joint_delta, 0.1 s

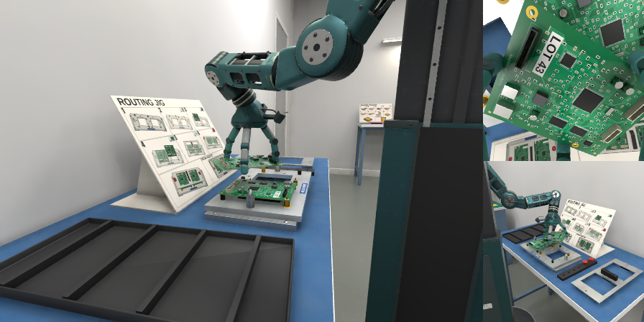R joints 90 25 72 -38 -113 -72, 16 -411 92, -1 -1 -100, 88 -48 0, 144, tips 0 -76 154, 70 40 152, -74 43 152. Torso joints 833. Base. Camera 517 17 232, -72 -66 -21, -67 74 -2

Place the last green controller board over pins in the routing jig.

R579551403523490582485t498504501i478496504m522492506 B500500500
